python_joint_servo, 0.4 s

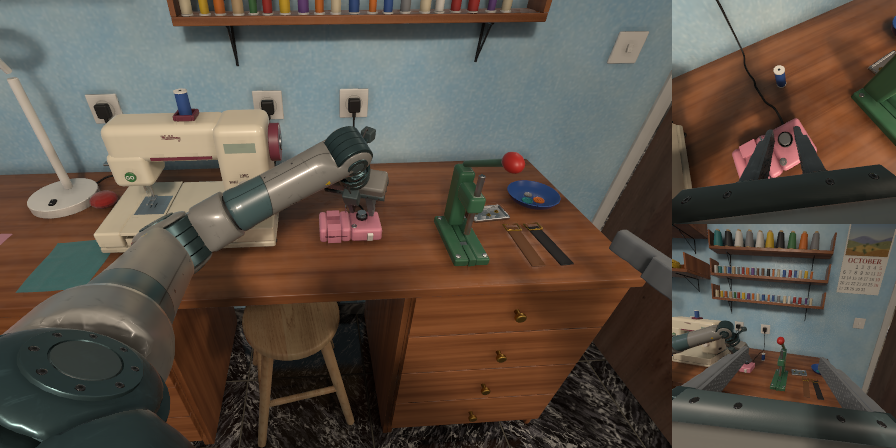R joints 39 19 -18 137 -131 69 14, 583 -18 324, 61 79 -7, 79 -62 -5, 128. L joints 45 52 -33 100 -140 90 49, 707 495 64, 50 22 -84, 41 -91 0, 36. Torso joints 594. Camera 120 59 573, 59 53 -61, 66 -75 0
right.servo_j([0.674, 0.336, -0.319, 2.390, -2.282, 1.202, 0.243])
right.gripper.move(0.128)
left.servo_j([0.782, 0.915, -0.569, 1.749, -2.446, 1.572, 0.851])
left.gripper.move(0.036)
torso.move(0.594)

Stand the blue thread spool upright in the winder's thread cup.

left.servo_j([0.836, 0.901, -0.570, 1.697, -2.439, 1.572, 0.808])
